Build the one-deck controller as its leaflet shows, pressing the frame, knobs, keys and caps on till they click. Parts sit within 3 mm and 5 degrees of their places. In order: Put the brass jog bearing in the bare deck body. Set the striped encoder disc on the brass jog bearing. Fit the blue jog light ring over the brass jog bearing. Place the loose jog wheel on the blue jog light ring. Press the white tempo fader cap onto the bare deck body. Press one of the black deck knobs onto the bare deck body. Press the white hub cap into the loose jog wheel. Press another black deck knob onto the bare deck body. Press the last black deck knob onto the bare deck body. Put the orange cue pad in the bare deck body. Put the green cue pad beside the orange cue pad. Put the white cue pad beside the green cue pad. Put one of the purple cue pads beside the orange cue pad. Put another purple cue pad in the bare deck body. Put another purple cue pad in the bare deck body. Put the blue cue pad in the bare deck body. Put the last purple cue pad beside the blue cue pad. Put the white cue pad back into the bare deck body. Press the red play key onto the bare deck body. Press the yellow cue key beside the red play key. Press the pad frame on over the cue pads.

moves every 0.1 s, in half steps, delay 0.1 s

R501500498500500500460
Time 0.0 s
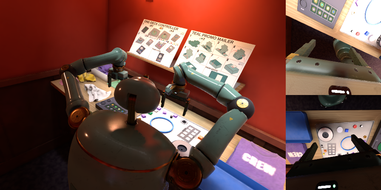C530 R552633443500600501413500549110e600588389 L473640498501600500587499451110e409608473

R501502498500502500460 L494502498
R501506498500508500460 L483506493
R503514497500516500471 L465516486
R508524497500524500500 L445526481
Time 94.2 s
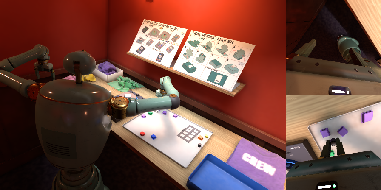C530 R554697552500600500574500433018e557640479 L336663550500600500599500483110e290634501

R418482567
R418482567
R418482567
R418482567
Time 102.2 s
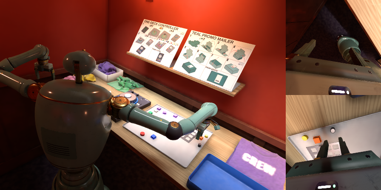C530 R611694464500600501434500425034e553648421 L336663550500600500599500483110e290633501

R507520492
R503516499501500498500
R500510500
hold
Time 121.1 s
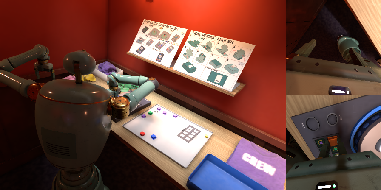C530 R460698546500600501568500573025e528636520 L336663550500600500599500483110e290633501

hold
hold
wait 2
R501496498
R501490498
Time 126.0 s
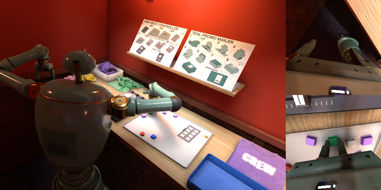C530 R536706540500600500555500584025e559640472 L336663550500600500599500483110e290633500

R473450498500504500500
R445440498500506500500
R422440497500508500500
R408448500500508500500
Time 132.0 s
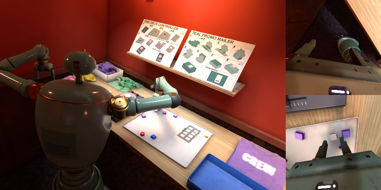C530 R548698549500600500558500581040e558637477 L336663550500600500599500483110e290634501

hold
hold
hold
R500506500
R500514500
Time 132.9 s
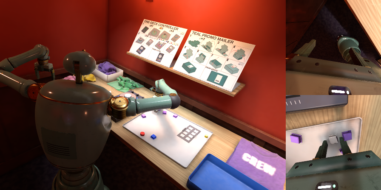C530 R547704549500600501559499581040e558639477 L336663550500600500599500483110e290634501

R500512500
R500508500
hold
hold
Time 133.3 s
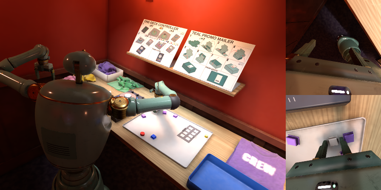C530 R547707549500600501559499581040e558640478 L336663550500600500599500483110e290634501

R500500500500500500460
hold
hold
R501498498
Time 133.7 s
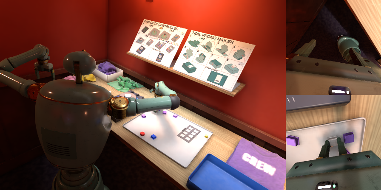C530 R547707549500600500559499581025e558640478 L336663550500600500599500483110e290634501

hold
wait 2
R498494499
R496486499
R489470496
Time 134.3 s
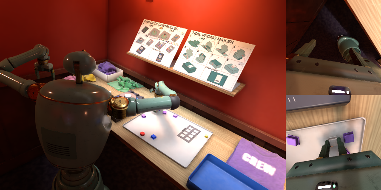C530 R547706549500600501559499581025e558640478 L336663550500600500599500483110e290634501

R473458492500502500500
R447452488500504500500
R423454483500506500500e497476503
R410456482500506500500e494474510
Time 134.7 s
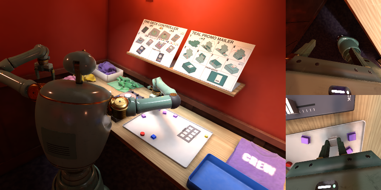C530 R539698547501600501561499579025e558638476 L336663550500600500599500483110e290634501

R407458479e494480515
R406466478497504501500
R403474479497506501500
R401484478499506502500
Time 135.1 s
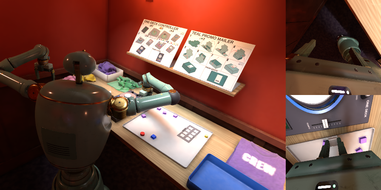C530 R520690543501600501564499577025e557634479 L336663550500600500599500483110e290634501

R400496476
R400502476499504502500
R397504477499504502500
R397504477499504502500
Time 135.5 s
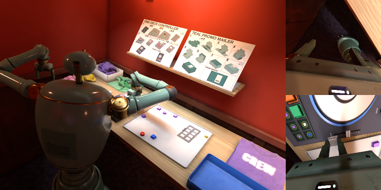C530 R499689538501600501566499575025e553632488 L336663550500600500599500483110e290634501

R401504478
R413506481501502503500
R429508485499502502500
R452514490499502502500
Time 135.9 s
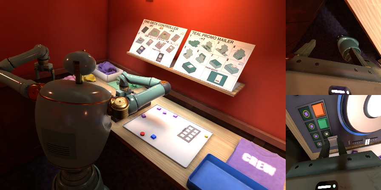C530 R479690534500600501568499574025e545631501 L336663550500600500599500483110e290634501

R474520494
R491518496
R499514497
R500508500
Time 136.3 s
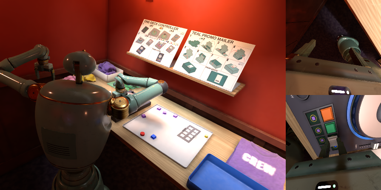C530 R474694533500600501568500573025e542633506 L336663550500600500599500483110e290634501

R500504500
R500502500
hold
hold
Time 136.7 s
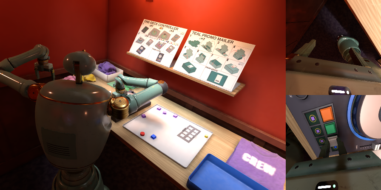C530 R474695533500600501568500573025e542633507 L336663550500600500599500483110e290634501

R500506500
R498512499
R499514497
R501512498
R501508498
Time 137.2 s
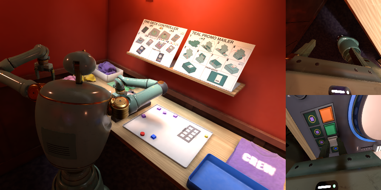C530 R474697533500600501568500573025e542635507 L336663550500600500599500483110e290634501

R500504500
hold
hold
R500502500501502498515
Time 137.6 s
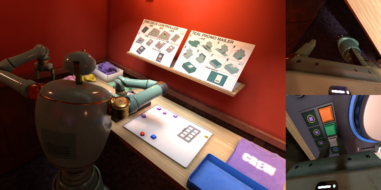C530 R474698533500600501568500573025e542635507 L336663550500600500599500483110e290634501

R500502500501502498508
R500500500500500500500
R501498498
hold
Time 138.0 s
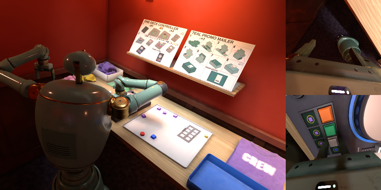C530 R474699534500600501568499573033e541635507 L336663550500600500599500483110e290634501

hold
hold
R500494500
R502488501
R516476504500498500500
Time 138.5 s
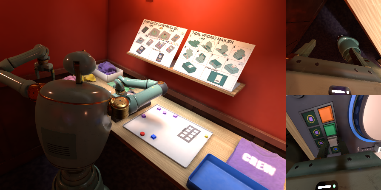C530 R474698533500600501568499573033e542635507 L336663550500600500599500483110e290634501

R535466509500496500500
R566470519500496500500
R592482528500494500507
R604490530500494500500
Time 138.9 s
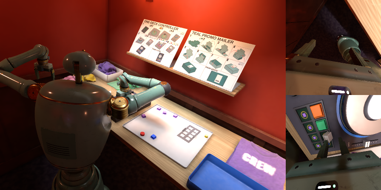C530 R484692537500600501567499575033e546632501 L336663550500600500599500483110e290634501

R605494533501494498500
R605494535501494498500e523496451
R605498533499494497500e519496458
R605502533501494498500
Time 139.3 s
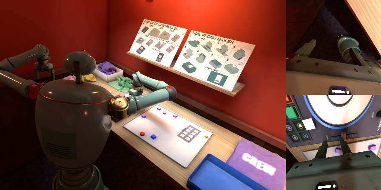C530 R506690544499600501563500578040e553632489 L336663550500600500599500483110e290634501

R605504533501496498500
R605506533501496498500
R605510535501496498500
R605512535501496498500
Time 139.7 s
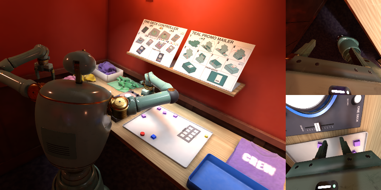C530 R528691550500600501560500580040e555633483 L336663550500600500599500483110e290633501

R603512532501496498500
R593512530501496498500
R579514524
R554518517501498498500
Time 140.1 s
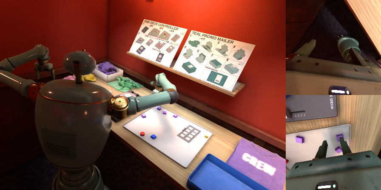C530 R549694557500600500558500581040e555635484 L336663550500600500599500483110e290633501

R529522509
R509522504
R502516501
R500510500
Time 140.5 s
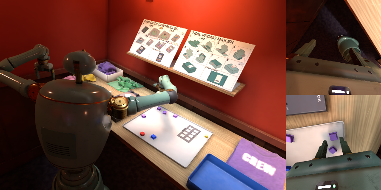C530 R554698559500600500558500582040e555636486 L336663550500600500599500483110e290633501

hold
hold
hold
R500504500
R500512500
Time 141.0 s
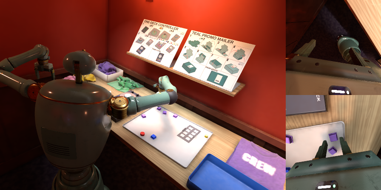C530 R554699559500600501558499582040e555637486 L336663550500600500599500483110e290633501

R501522498
R501528498
R501524498
R498518499
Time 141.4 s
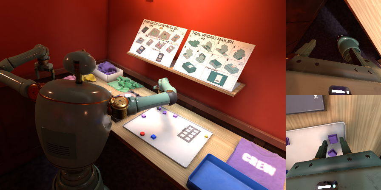C530 R555704559500600501558499582040e555639486 L336663550500600500599500483110e290633501

R498512499
R500508500
hold
hold
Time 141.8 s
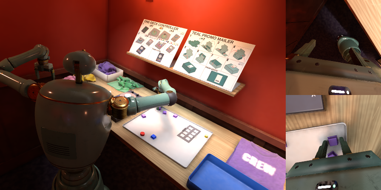C530 R555707559500600501558499582040e555640487 L336663550500600500599500483110e290633501

R498498499500498500460
hold
hold
hold
